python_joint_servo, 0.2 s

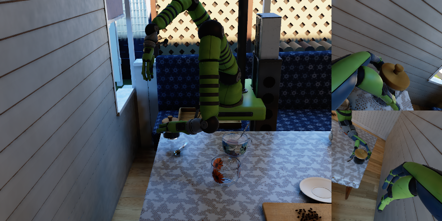R joints -42 38 7 92 1 33 -31, 472 249 255, 0 -1 -100, 24 97 -1, 38, tips 15 15 147, 23 67 143, 6 68 144. L joints 57 26 -22 118 71 78 -99, 340 524 80, 28 -80 -53, -96 -28 -9, 79, tips 16 6 146, 23 -88 144, 5 -88 144. Torso joints 379. Camera 201 1884 724, 11 -92 -37, -99 -10 -5
right.servo_j([-0.738, 0.670, 0.119, 1.605, 0.011, 0.568, -0.548])
right.gripper.move(0.038)
right.move_thumb(0.015, 0.015, 0.147)
right.move_index(0.023, 0.067, 0.143)
right.move_middle(0.006, 0.068, 0.144)
left.servo_j([1.000, 0.456, -0.392, 2.057, 1.234, 1.367, -1.721])
left.gripper.move(0.079)
left.move_thumb(0.016, 0.006, 0.146)
left.move_index(0.023, -0.088, 0.144)
left.move_middle(0.005, -0.088, 0.144)
torso.move(0.379)

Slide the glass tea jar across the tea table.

right.servo_j([-0.686, 0.794, 0.272, 1.504, 0.020, 0.644, -0.748])
right.gripper.move(0.040)
right.move_thumb(0.015, 0.013, 0.146)
right.move_index(0.023, 0.069, 0.144)
left.servo_j([0.963, 0.442, -0.373, 2.159, 1.203, 1.320, -1.799])
left.gripper.move(0.064)
left.move_thumb(0.017, -0.024, 0.149)
left.move_index(0.021, -0.062, 0.139)
left.move_middle(0.005, -0.072, 0.140)
